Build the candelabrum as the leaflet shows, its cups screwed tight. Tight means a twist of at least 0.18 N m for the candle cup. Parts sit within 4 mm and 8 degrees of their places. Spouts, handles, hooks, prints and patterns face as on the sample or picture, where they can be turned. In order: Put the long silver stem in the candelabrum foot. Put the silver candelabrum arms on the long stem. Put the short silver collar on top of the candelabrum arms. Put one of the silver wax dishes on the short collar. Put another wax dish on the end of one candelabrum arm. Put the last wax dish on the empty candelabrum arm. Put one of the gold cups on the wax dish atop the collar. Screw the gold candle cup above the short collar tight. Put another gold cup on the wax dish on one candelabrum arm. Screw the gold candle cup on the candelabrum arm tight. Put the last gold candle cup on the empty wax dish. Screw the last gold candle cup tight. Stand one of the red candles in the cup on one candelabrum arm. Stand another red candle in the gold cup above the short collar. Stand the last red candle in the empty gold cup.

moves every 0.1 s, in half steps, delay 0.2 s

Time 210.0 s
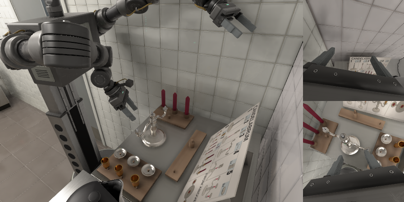C533 R473612402550587500500500400064e450521352 L581531407559553439429498430110e484502475

R485572412500484504507
R505570411501486503500e354574412
R520566413501486503500
R530556427
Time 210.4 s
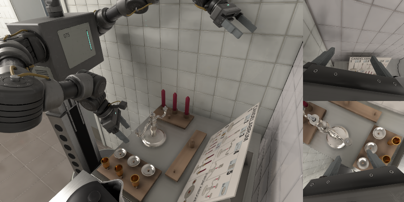C533 R468627385546589505511500401078e427540327 L581531407559553439429498430110e484502475

R530546441500494500500
R525530464
R515518481
R507508493
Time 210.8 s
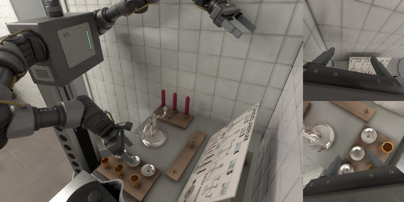C533 R473638370545589508516500401078e409549318 L581531407559553439429498430110e484502475

R501502498
hold
hold
hold
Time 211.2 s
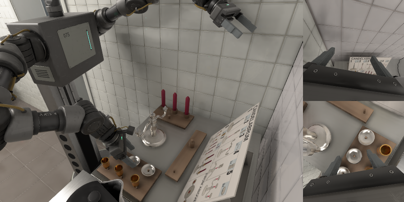C533 R474639369545589508517500401078e408550318 L581531407559553439429498430110e484502475

R502510501
R502522501
R500534500
R500538500
R499532502
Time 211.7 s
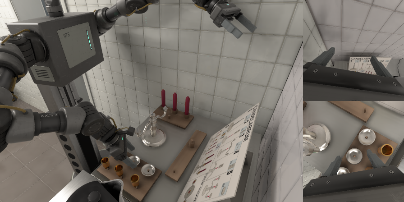C533 R474641369545589508517500401078e408552318 L581531407559553439429498430110e484502475

R500520500
hold
hold
R499500502
